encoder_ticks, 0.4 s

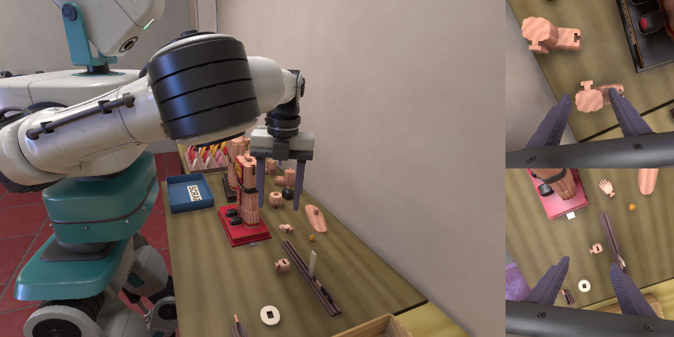R joints 112 29 -105 99 -71 84 -8, 448 -109 197, 0 0 -100, 96 -27 0, 69. L joints 85 53 -98 51 -73 81 -98, 542 461 54, -1 -20 -98, -100 6 0, 65. Torso joints 337. Base. Camera 325 -625 518, 11 91 -41, 99 -11 1
3324,2378,858,3175,1235,3004,1958,69,3017,2654,938,2625,1212,2966,932,65,337,0,0,2048

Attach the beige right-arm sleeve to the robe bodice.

3324,2378,858,3175,1235,3004,1958,69,3019,2655,938,2626,1212,2967,932,36,337,0,0,2048
